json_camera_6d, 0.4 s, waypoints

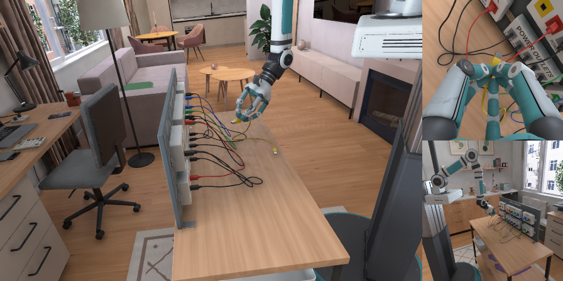R 114 -89 946, -55 83 5, -20 -19 96, 11, tips 0 -14 145, 10 -4 145, 7 10 145, -7 12 146, -12 -5 146. Base. Camera 1410, -9 -87 -48
{"arm": {"position": [0.114, -0.089, 0.946], "rotation": [-0.809, -0.519, -0.275, -0.204, -0.192, 0.960], "gripper": 0.011, "thumb": [0.000, -0.014, 0.145], "index": [0.010, -0.004, 0.145], "middle": [0.007, 0.010, 0.145], "ring": [-0.007, 0.012, 0.146], "little": [-0.012, -0.005, 0.146]}, "base": [0.000, 0.000, 0.000]}

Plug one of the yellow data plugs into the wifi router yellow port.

{"arm": {"position": [0.055, -0.077, 0.914], "rotation": [-0.758, -0.649, -0.070, 0.069, -0.185, 0.980], "gripper": 0.007, "thumb": [0.000, -0.014, 0.145], "index": [0.009, -0.003, 0.144], "middle": [0.007, 0.009, 0.145], "ring": [-0.007, 0.010, 0.144], "little": [-0.009, -0.003, 0.144]}, "base": [0.000, 0.000, 0.000]}
